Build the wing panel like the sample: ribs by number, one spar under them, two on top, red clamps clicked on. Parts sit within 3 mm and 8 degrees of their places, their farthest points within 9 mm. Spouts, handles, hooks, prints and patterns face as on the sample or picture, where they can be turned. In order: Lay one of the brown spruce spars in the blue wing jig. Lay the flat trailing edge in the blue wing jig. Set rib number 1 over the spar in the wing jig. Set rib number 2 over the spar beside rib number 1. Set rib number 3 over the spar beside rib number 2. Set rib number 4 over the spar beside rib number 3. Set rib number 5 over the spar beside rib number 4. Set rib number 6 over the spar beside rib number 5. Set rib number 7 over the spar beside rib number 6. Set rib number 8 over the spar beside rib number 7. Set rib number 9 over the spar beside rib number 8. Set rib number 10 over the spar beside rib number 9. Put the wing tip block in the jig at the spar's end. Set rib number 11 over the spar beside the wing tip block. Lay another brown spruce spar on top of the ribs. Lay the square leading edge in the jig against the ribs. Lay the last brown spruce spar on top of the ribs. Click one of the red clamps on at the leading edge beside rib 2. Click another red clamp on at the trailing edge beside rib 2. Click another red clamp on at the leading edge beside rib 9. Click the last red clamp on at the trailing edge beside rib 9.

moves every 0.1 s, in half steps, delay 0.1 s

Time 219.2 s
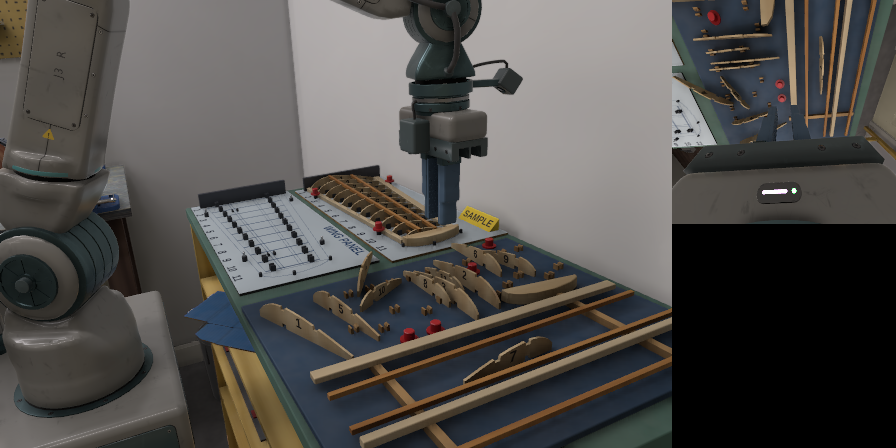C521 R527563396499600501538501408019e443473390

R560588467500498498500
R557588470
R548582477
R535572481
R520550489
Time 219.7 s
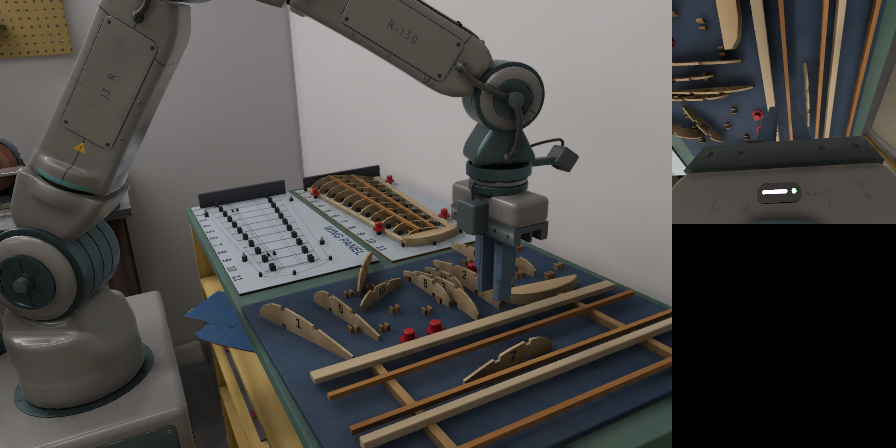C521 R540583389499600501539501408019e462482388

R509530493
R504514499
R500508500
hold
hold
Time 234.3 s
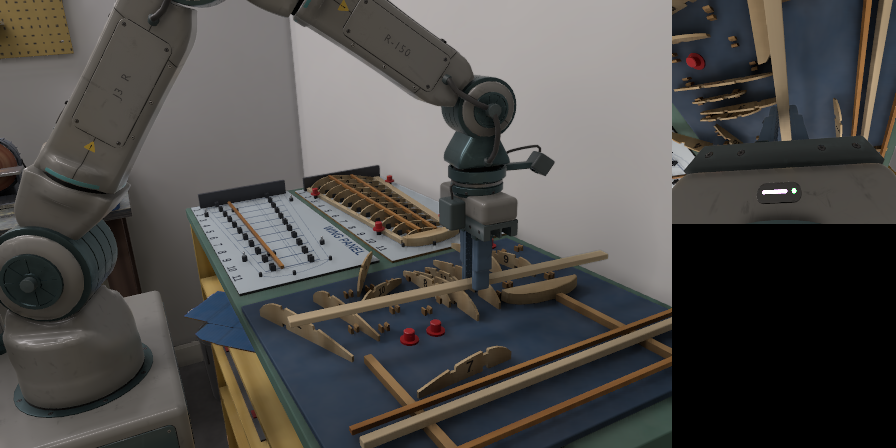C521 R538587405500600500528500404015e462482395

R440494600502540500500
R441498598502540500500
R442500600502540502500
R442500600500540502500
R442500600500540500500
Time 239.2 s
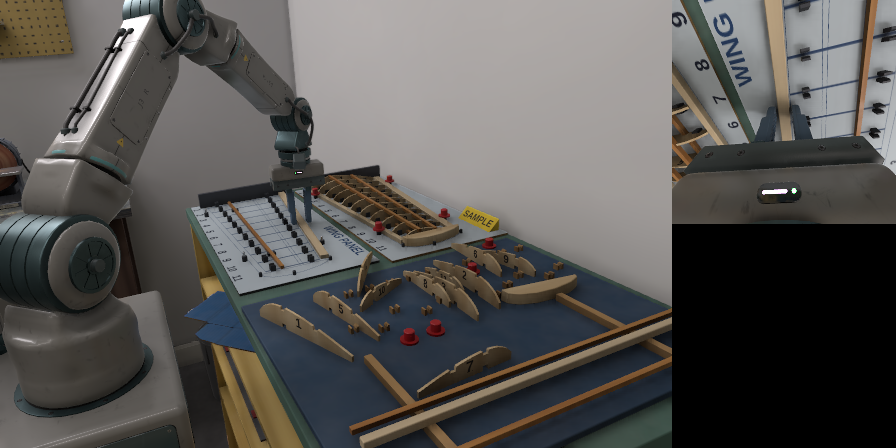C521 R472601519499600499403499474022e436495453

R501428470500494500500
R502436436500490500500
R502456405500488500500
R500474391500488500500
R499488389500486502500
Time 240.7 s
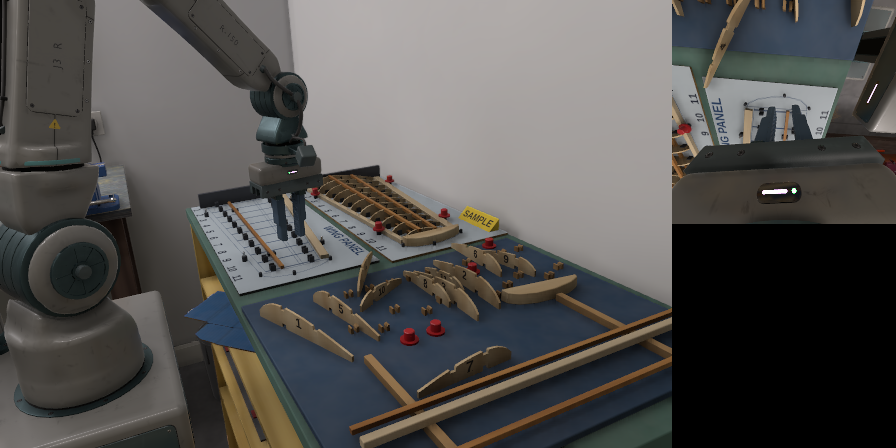C521 R473584451498600501416499445022e423469405

R501500389498486502500
R501502389500486502500
R501506387500486502500
R502512395500486500500
R502518409498486500500
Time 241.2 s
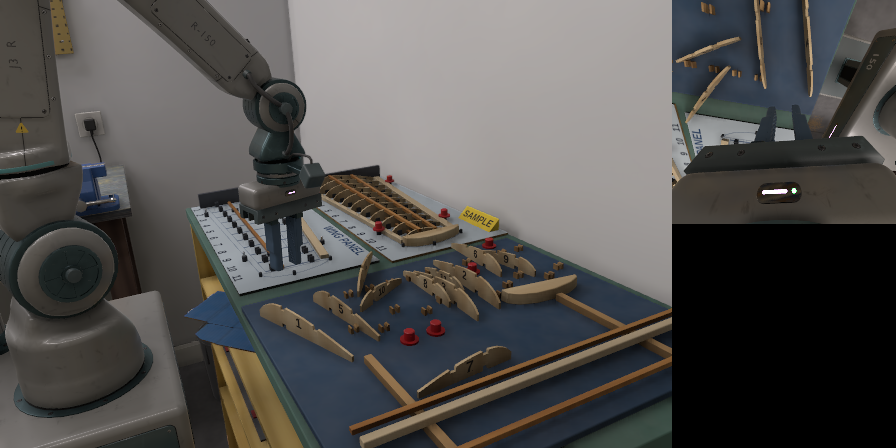C521 R473585425496600501423498436022e416467393

R502520434498490500500
R502518460
R501514482
R501510494
R500506500500500500500
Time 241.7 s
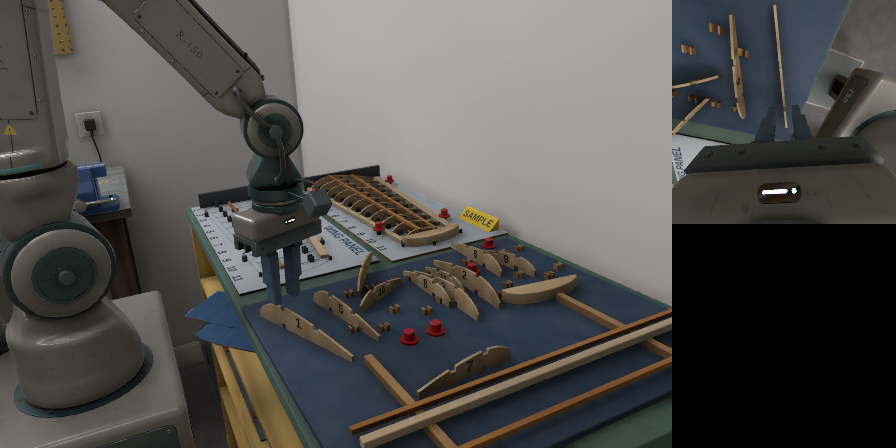C521 R474589407496600501429498430022e416467391

hold
hold
hold
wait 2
R502500500500500500491
R502504500
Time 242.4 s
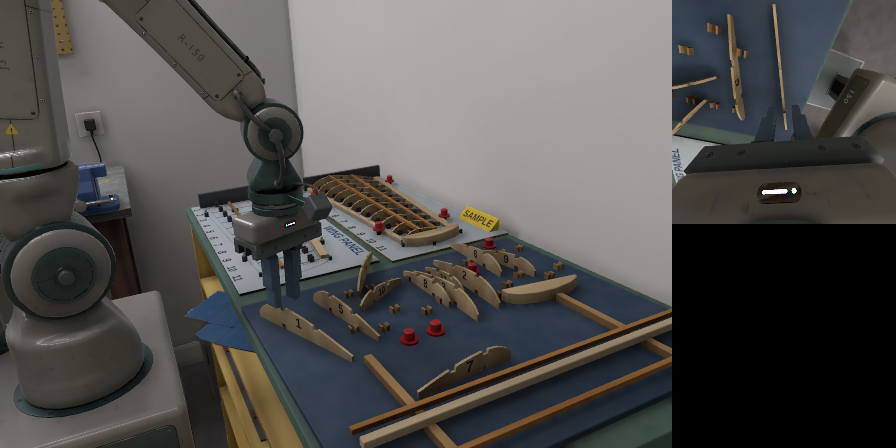C521 R474590407496600501429498430022e417467391

R500512500
R500520500
R500518500
R500512500
hold
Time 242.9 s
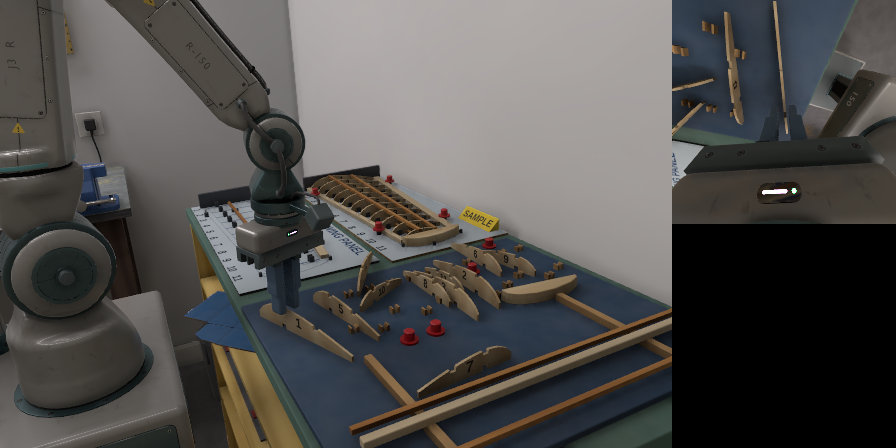C521 R474593407496600500429498430013e420467393

hold
hold
R500500500498500500487
hold
hold
hold
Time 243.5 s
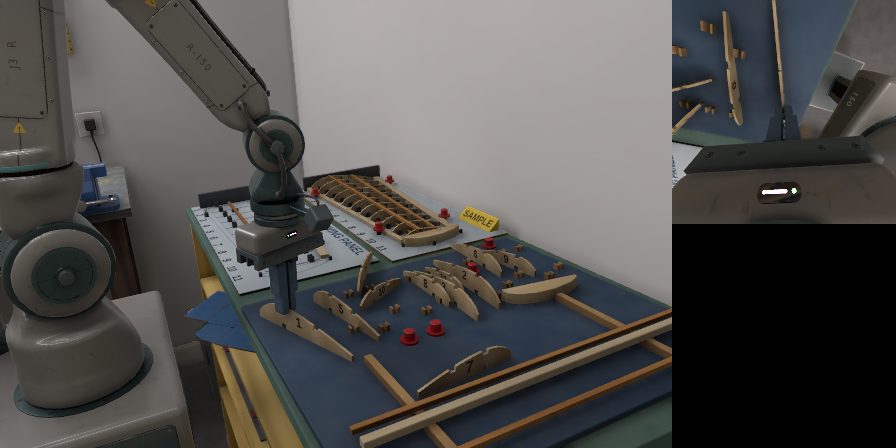C521 R474593407496600500429497430002e420467394

R500492500
R500480500
R497460508500498500500
R492442523500494500500
R484438550500488500500
R476454581502482500500
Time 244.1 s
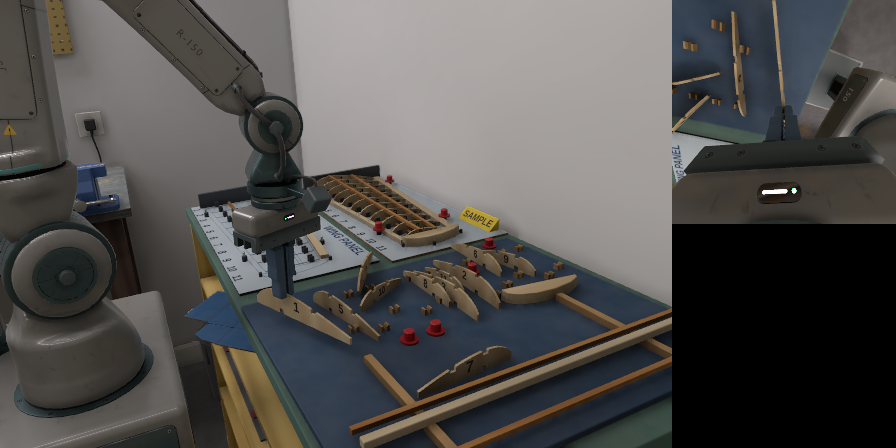C521 R473586409496600500430497429002e414467389

R468474604502478502500
R465488614502476502500
R465494614502476500500
R465498614502476500500
R465500614502476500500
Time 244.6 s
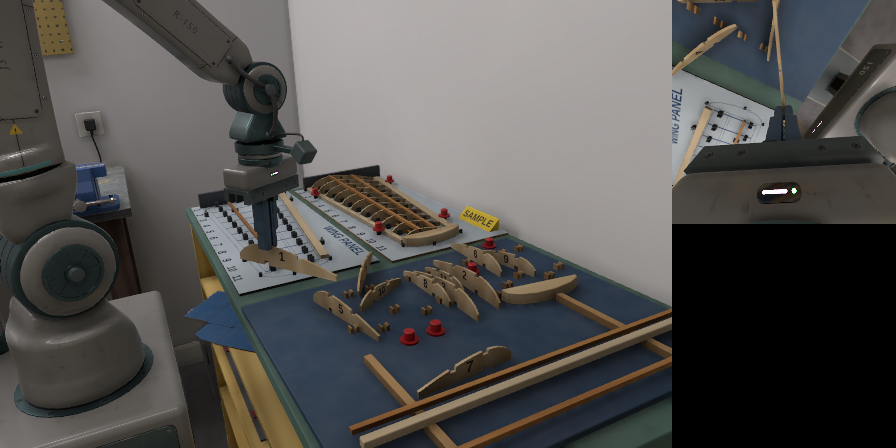C521 R465579433496600499444497417002e412467391

R465502614502476500500
R465502614502476500500
R465500614502476500500
R467500614502476500500
R467500614502476500500
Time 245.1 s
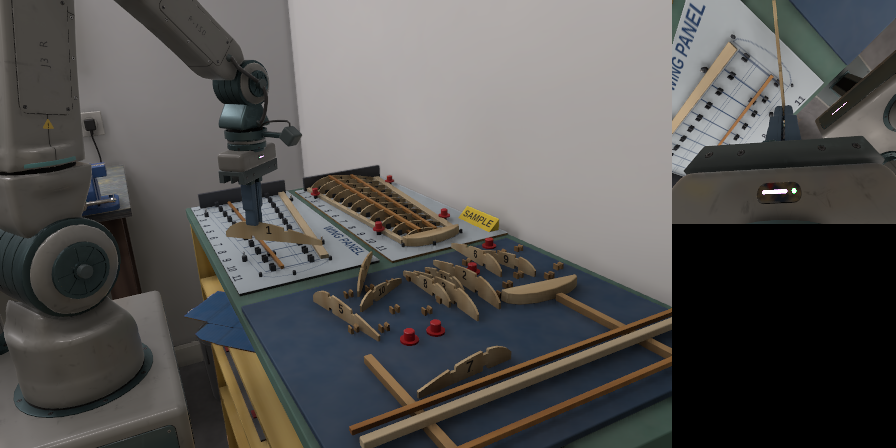C521 R456579462496600499463498407002e419468404

R465500612502476500500
R465500612502476500500
R465500612502476500500
R465500614502476500500
R467500614502476498500
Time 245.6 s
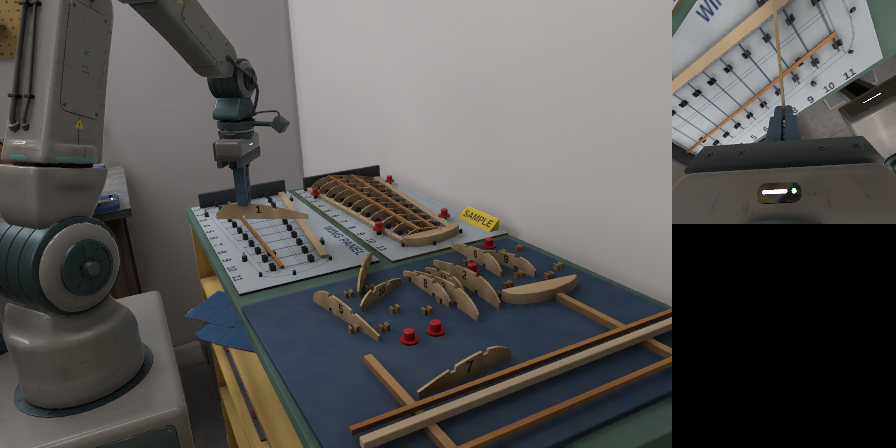C521 R447579491496600499484498401002e425473421

R467500612502476498500
R465498612502476500500
R465498614502476500500
R465500614500476500500
R465500612500476500500
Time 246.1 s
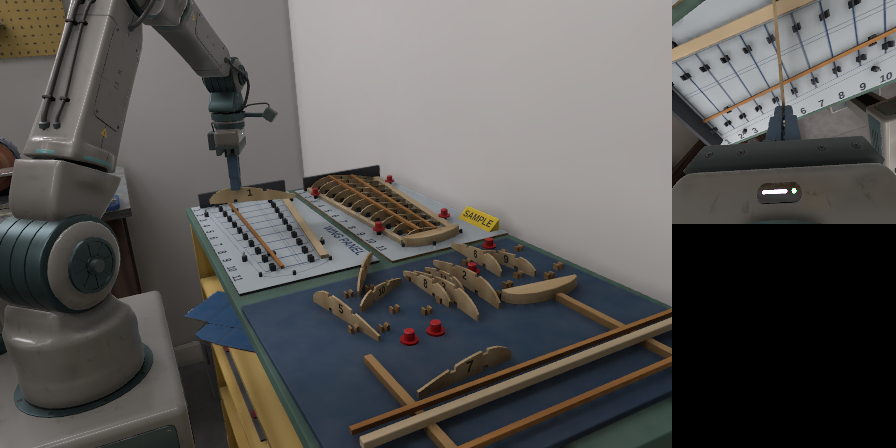C521 R438579520496600499505499400002e427483441

R465500612502476500500
R465500612502476500500
R467504612502476500500
R467510610502478500500
R469522598502480500500
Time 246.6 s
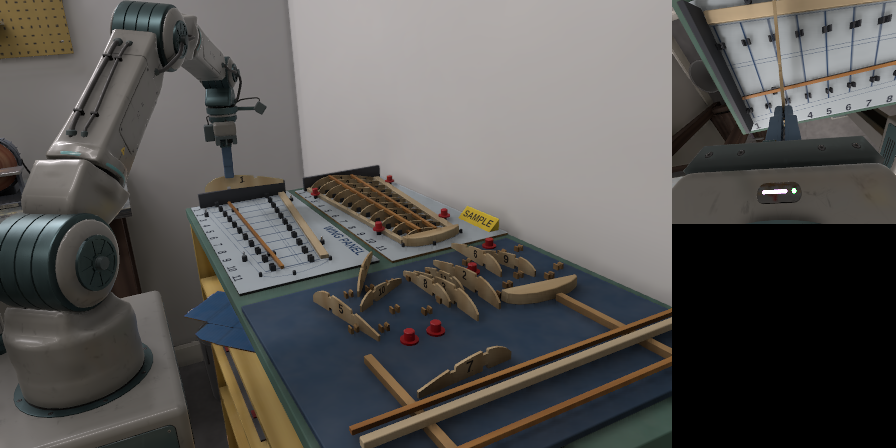C521 R429580549496600498526499403002e426503463

R474540577502484500500
R484548552502488500500
R494540525
R499524508
R502512500
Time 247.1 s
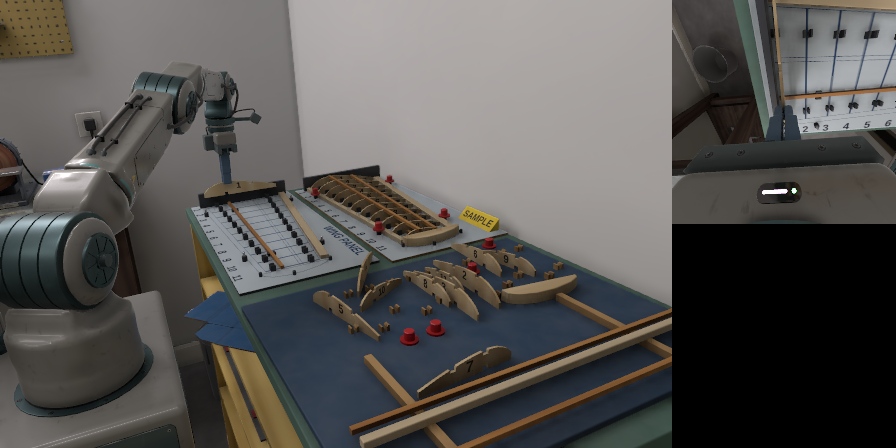C521 R424589566496600498538500408002e421528479

R502506500
hold
hold
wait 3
R502500502502500500500
R501502504
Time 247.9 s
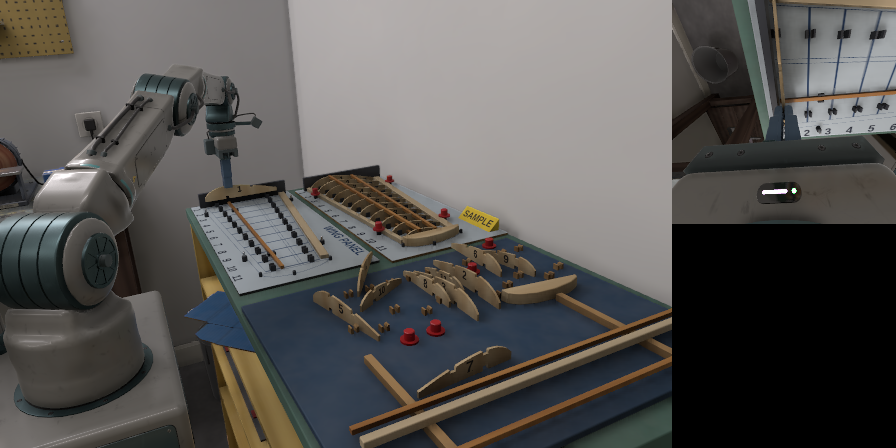C521 R424591566496600498538500407002e422528479

hold
R500504500
R500506500
R502508500
R502506500
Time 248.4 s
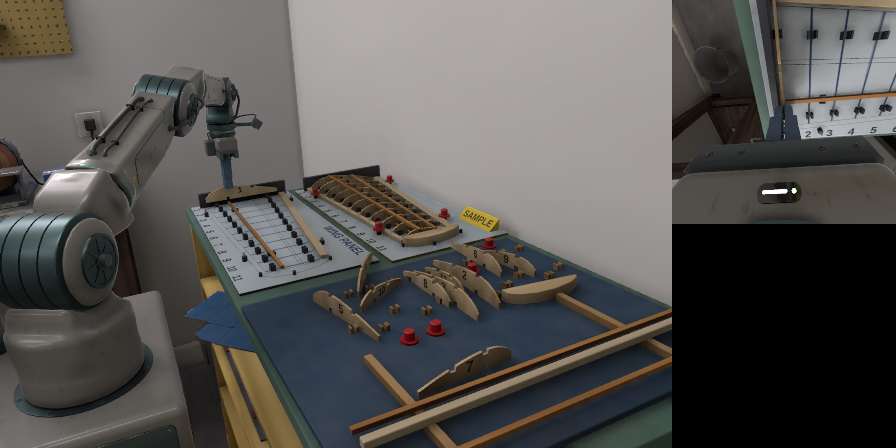C521 R424592566496600499538501407002e422528479

R500504498
R500502500
hold
hold
hold
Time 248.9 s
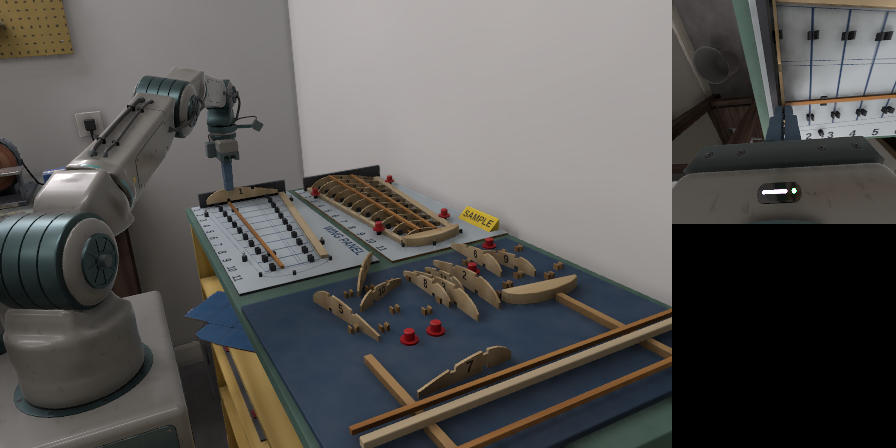C521 R424593567496600499538501407002e422529479

hold
hold
R500500498500500500511
hold
hold
hold
